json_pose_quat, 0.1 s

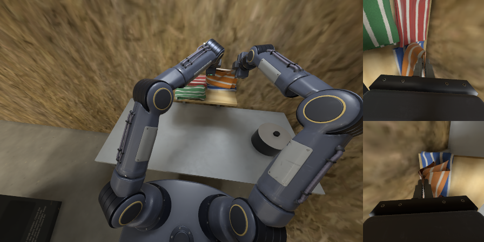R 726 -194 421, 70 12 -71, -71 0 -70, 4. L 725 -67 424, 70 -12 -70, 71 0 71, 6. Base. Head 8 52. Camera 49 9 790, 61 9 -79, 14 -99 0
{"right": {"position": [0.726, -0.194, 0.421], "rotation": [0.307, -0.670, 0.636, -0.228], "gripper": 0.004}, "left": {"position": [0.725, -0.067, 0.424], "rotation": [0.308, 0.667, 0.638, 0.232], "gripper": 0.006}, "base": [0.000, 0.000, 0.000], "head": [0.140, 0.907]}

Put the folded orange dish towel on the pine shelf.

{"right": {"position": [0.723, -0.195, 0.417], "gripper": 0.000}, "left": {"position": [0.722, -0.066, 0.421], "rotation": [0.307, 0.667, 0.639, 0.230], "gripper": 0.005}, "head": [0.138, 0.907]}
